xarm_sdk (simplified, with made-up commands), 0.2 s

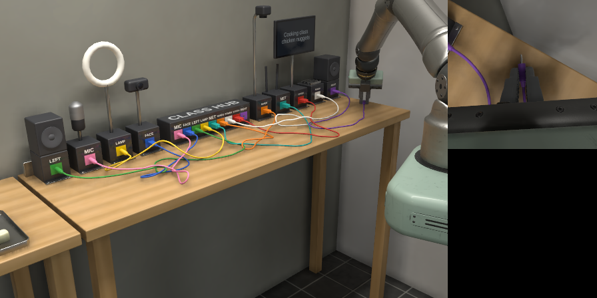R 434 -656 16, 13 -45 -89, -96 -28 0, 9. Camera -73 1084 497, 50 -79 -35, -85 -53 -3
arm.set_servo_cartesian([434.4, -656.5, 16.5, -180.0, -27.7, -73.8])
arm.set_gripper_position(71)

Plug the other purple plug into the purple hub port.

arm.set_servo_cartesian([434.4, -656.5, 22.0, -180.0, -27.7, -73.5])
arm.set_gripper_position(0)
